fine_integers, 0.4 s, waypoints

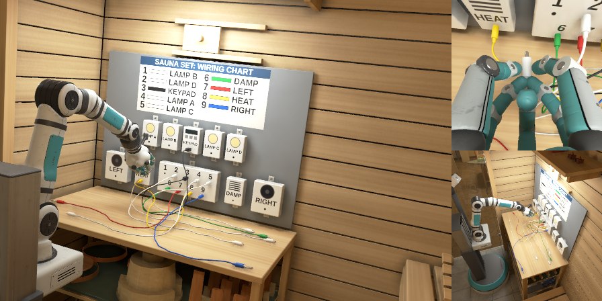R 692 30 161, 65 5 -76, -55 -65 -52, 18, tips 0 -24 147, 24 -8 147, 5 4 145, 13 -17 93, -5 -3 145. Base. Camera -893 -927 609, 92 35 -17, 37 -92 11
69197,3011,16104,-24401,10846,-8688,1802,0,-2404,14665,2392,-806,14696,480,377,14490,1256,-1669,9347,-493,-340,14488,0,0,0

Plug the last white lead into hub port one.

74432,-433,14970,-23764,12016,-9086,1677,0,-2504,14747,2411,-782,14729,-271,-309,13836,1257,-1664,9384,386,200,13826,5,1,0
